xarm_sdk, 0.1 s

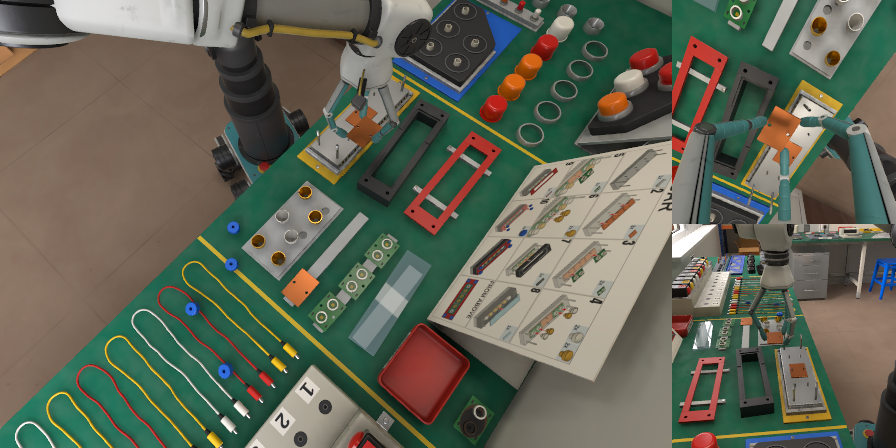R 403 114 882, 1 0 -100, -94 -34 -1, 55, tips 0 -35 199, 29 17 199, -28 17 199. Base. Camera 757 -139 1483, -31 17 -93, 50 87 -1
arm.set_servo_cartesian([402.9, 113.6, 881.9, -179.6, -0.4, -69.8])
arm.set_gripper_position(268)
arm.move_thumb(0.0, -35.3, 199.3)
arm.move_index(28.6, 17.3, 198.9)
arm.move_middle(-28.3, 17.4, 199.1)
base.move(0.0, 0.0, 0.0)

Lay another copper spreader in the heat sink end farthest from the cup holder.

arm.set_servo_cartesian([356.8, 162.9, 882.1, -179.7, -0.1, -69.8])
arm.set_gripper_position(195)
arm.move_thumb(0.0, -27.4, 197.9)
arm.move_index(26.4, 11.7, 197.9)
arm.move_middle(-26.0, 11.8, 198.1)
base.move(0.1, 0.1, 0.0)
